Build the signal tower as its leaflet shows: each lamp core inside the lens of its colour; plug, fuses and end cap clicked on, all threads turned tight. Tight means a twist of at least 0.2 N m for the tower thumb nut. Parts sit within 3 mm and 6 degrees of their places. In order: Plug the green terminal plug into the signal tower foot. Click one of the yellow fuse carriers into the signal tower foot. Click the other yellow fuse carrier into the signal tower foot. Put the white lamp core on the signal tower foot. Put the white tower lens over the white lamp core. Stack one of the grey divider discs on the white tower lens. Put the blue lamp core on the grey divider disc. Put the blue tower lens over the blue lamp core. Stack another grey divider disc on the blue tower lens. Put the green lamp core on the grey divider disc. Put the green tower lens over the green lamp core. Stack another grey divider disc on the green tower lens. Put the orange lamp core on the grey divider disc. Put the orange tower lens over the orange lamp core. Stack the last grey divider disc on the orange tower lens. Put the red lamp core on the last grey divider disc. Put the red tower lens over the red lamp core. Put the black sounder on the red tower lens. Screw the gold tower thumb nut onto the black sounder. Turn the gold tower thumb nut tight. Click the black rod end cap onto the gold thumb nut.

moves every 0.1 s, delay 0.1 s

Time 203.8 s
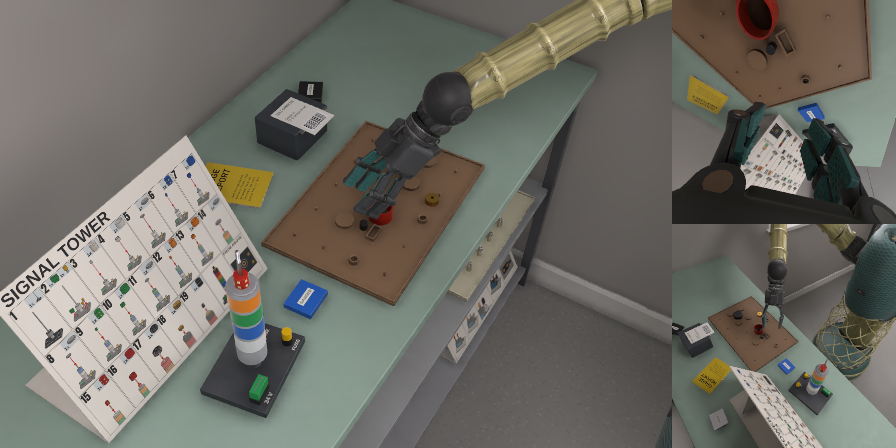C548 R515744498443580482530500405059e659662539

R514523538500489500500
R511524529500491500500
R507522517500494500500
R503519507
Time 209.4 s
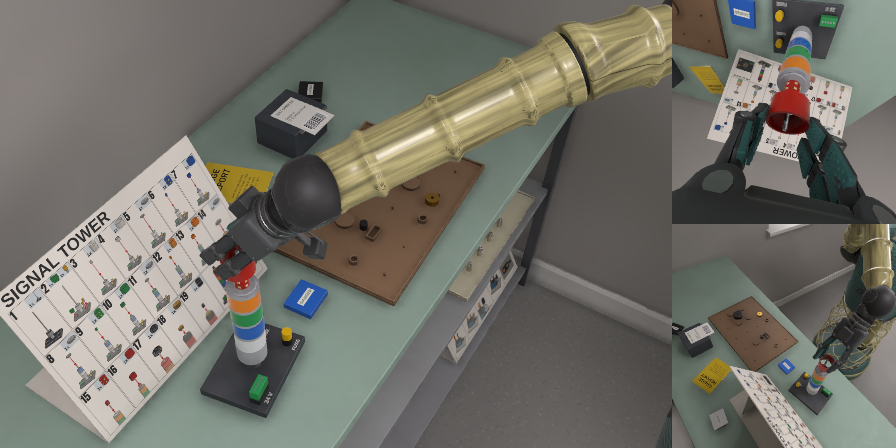C548 R464704430449580532446500416049e604621438

Re500500501
R500500500
hold
R500500500
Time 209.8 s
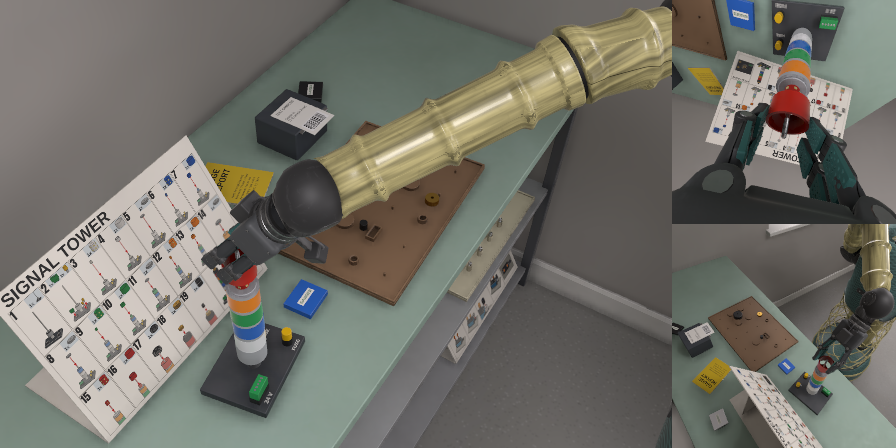C548 R464705430449580532446500416049e604621439

R501503500
R501509501501500501500
R500514501502500502500
R500515499
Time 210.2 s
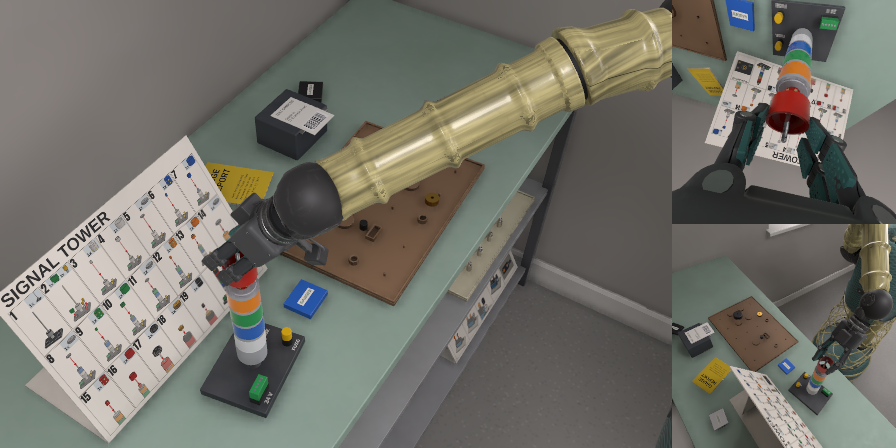C548 R464707430449579533446500416049e604621436

R501512499e496502499
R501509501e496503507
R500506501e497503508
hold
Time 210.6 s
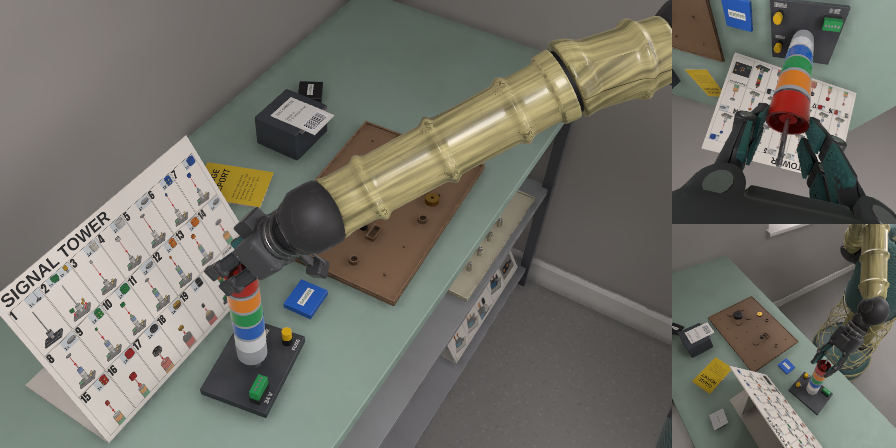C548 R464712430448578534446501416049e602622438

hold
R500501499500500500512
hold
hold
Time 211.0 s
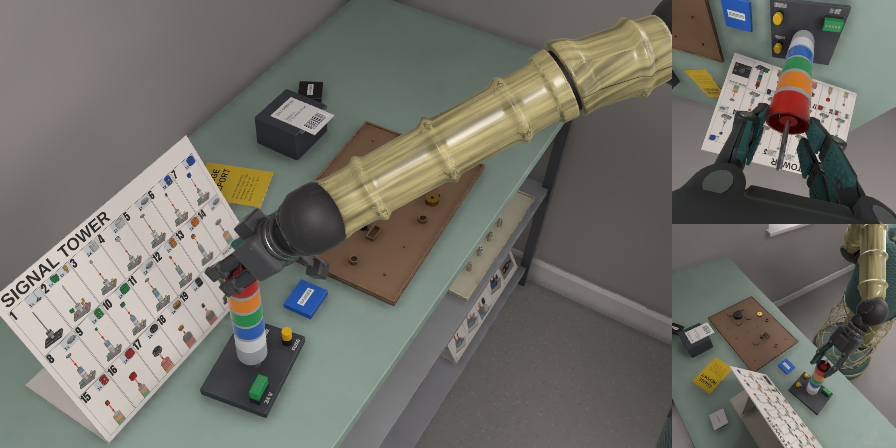C548 R464712430448578534446501416053e602623438

hold
hold
hold
R508495495
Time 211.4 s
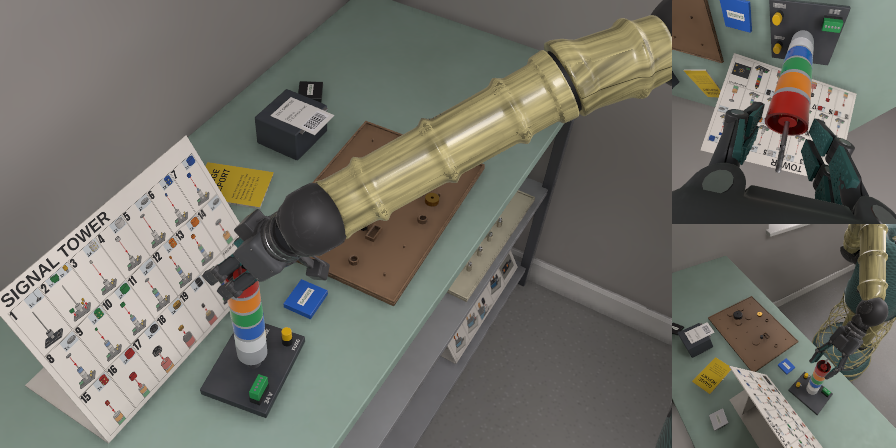C548 R464713430448578534446501416061e602623438

R516490490
R524485485
R527486485
R524491493500499499500e520487501
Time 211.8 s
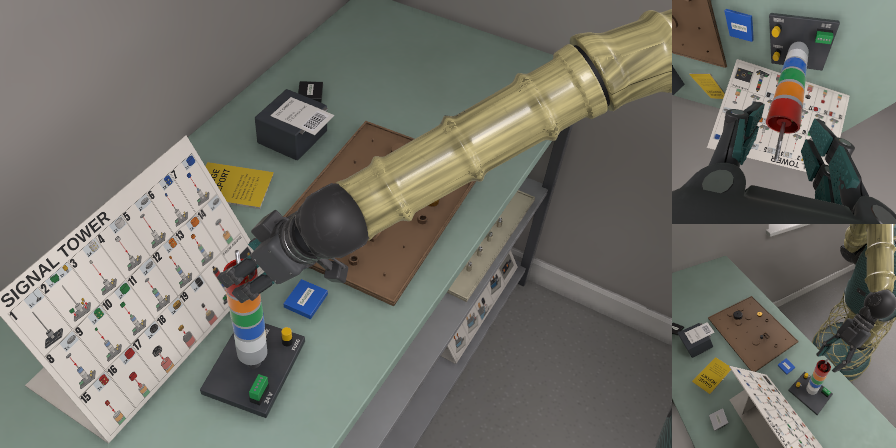C548 R473707424447578534446500416061e611616434

R521498503500498499500e517490510
R521505517500496500500e518490518
R524511527500494500500
R528514534499493499500
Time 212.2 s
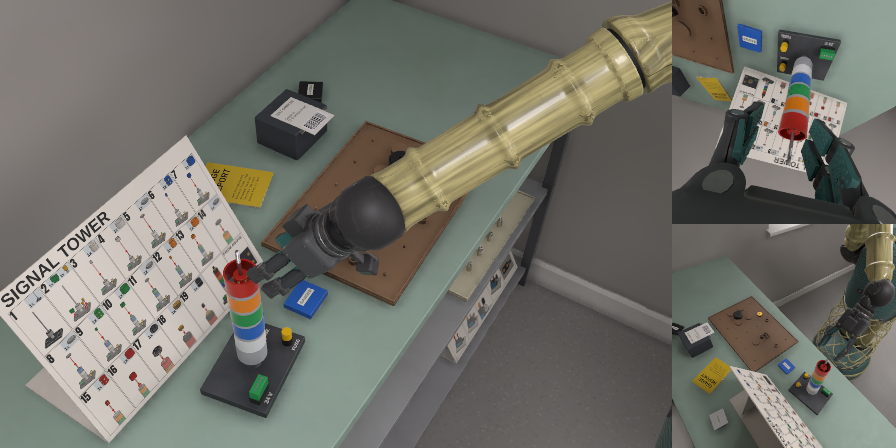C548 R483709430446578531452501413061e619611440

R530515539499493499500e524492535
R529516541500492500500e524495537
R528517542500492500500
R525516543500492499500
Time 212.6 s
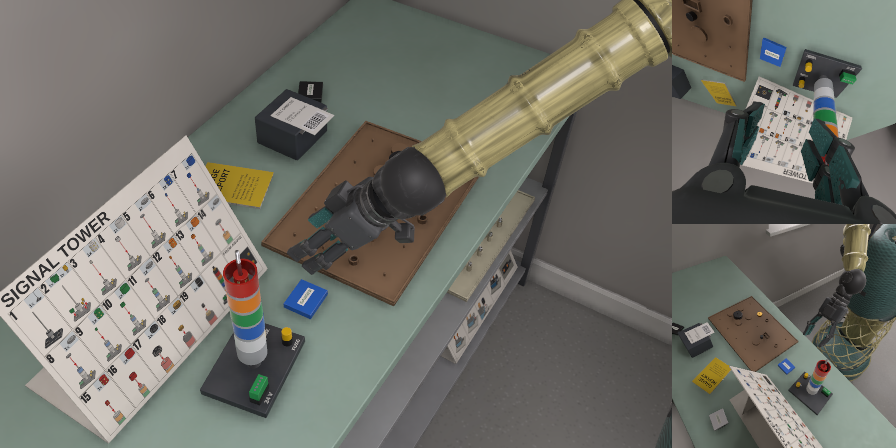C548 R496716448442578524462500407061e630609455

R523516545500492499500e519504544
R520517547500492499500e518508548
R518517547500492500500e518511549
R517516547500492500500
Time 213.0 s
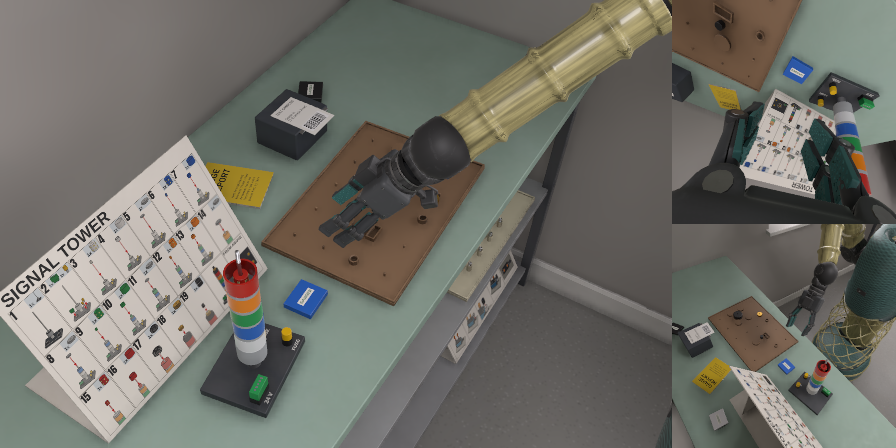C548 R505723468440579516474500403061e638612475

R516516547500493499500
R515516548500493499500e521523556
R515516549500492500500e525528559
R516516549500492500500e527533558
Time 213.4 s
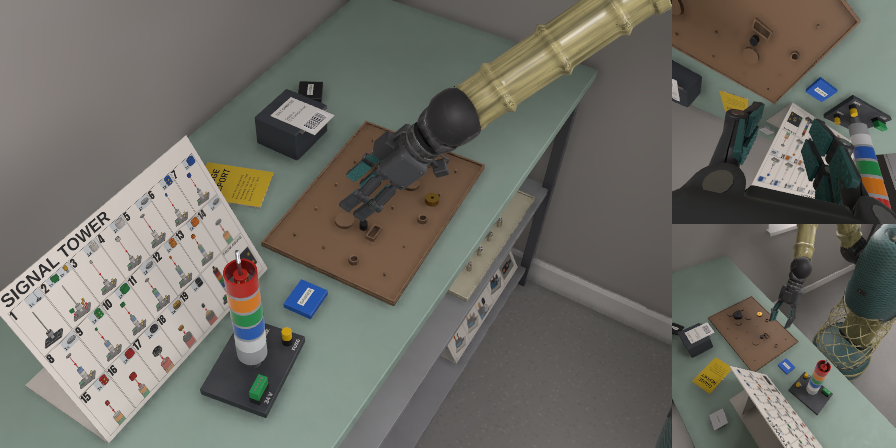C548 R512731489440579509486500401061e648622499

R516516548500493500500e529537557
R515516548500493500500
R515516548500492500500
R515516548500492500500
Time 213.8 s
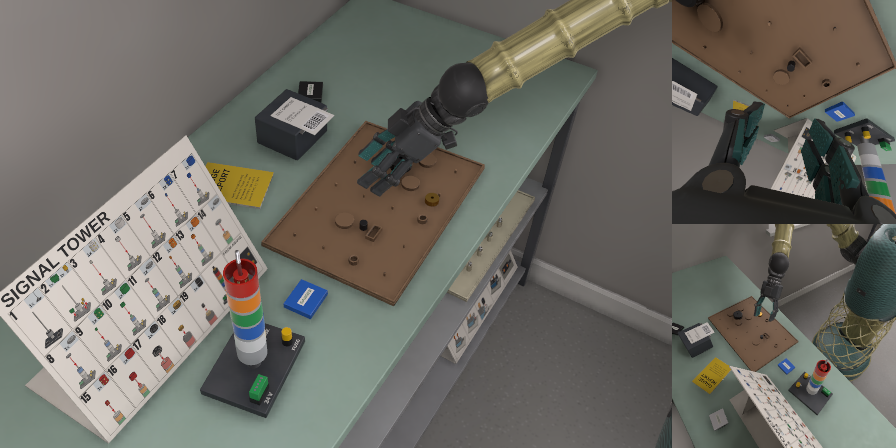C548 R519738510439580501498500400061e661639524

R516516548500492500500e532550545
R516516548500492500500e531551540
R516517549500493500500e529549533
R515516547500493500500e526546527
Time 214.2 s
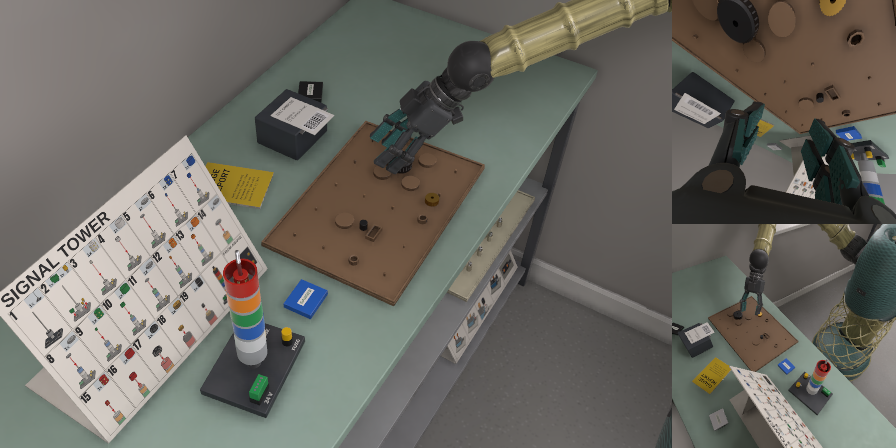C548 R526746531440580494510500401061e674661541

R514516545500492500500e521542522
R513517539501493500500e516536517
R510519531501495500500
R506520519
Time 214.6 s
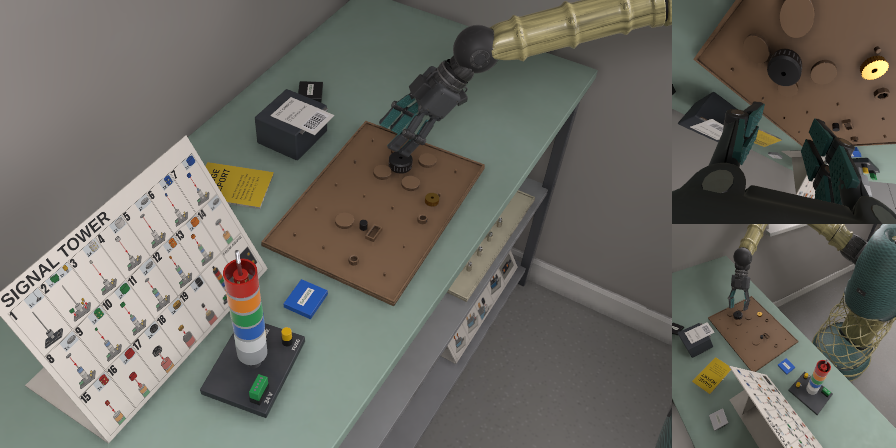C548 R532754549441580488520500402061e682677549

R502518508500499500500
R500511501
hold
hold
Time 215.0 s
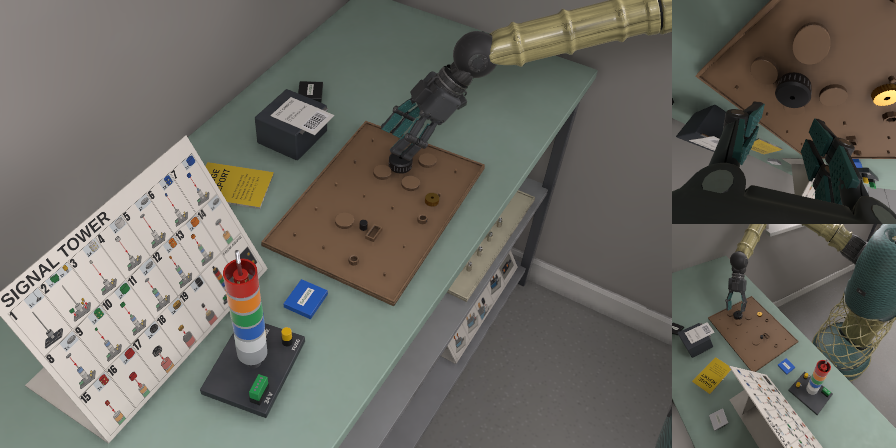C548 R532759551441580487521500402061e682680550

hold
hold
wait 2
R499499498
hold
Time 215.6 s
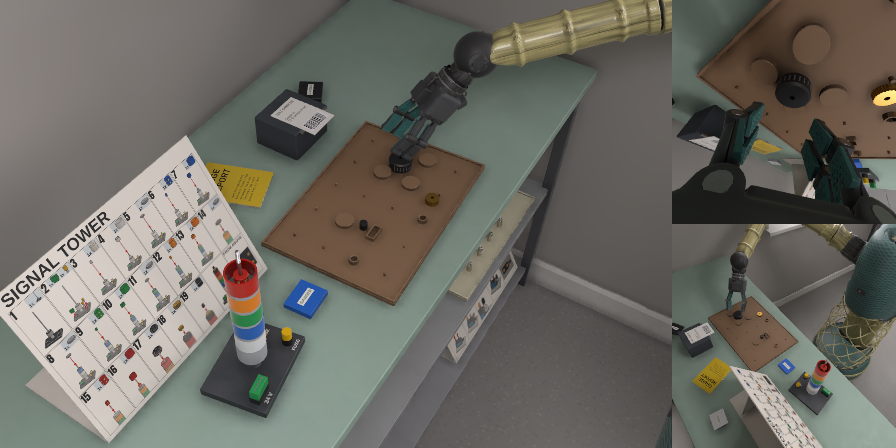C548 R532759551441580487521500402061e682680550

hold
hold
R500507500
R499514500
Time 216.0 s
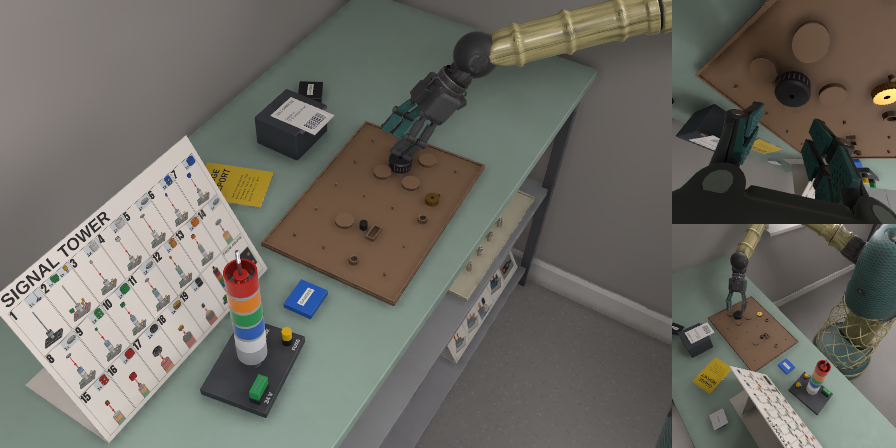C548 R532759550441580487521500402061e681680550

R499519500
R499519499
R500516499
R500510499
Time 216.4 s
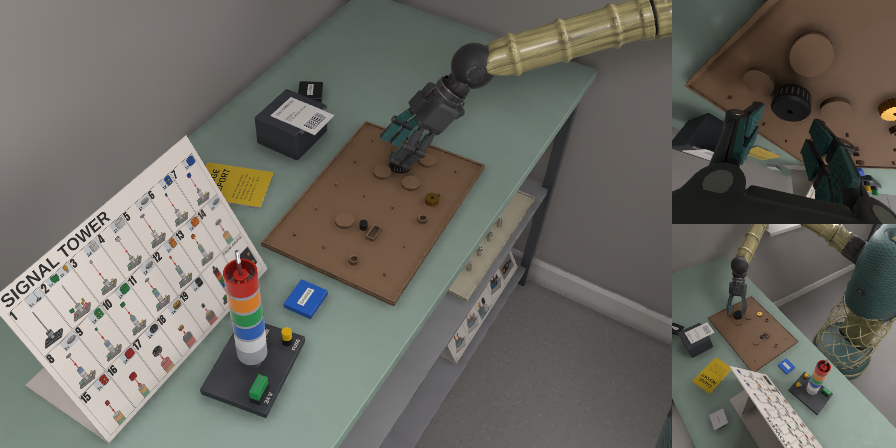C548 R532767551441580487521500402061e679682551

R500505499
hold
hold
R500499500500500500478
